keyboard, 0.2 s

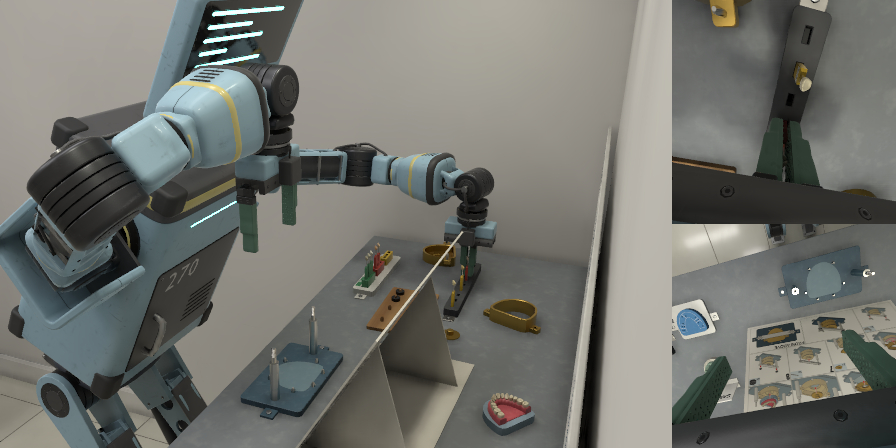R -95 358 941, 0 100 0, 39 0 92, 110. L 312 651 1450, 0 100 0, 93 0 -38, 5. Base. Camera 693, 0 35 94, 100 0 0

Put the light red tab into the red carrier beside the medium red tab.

L> r15 x5
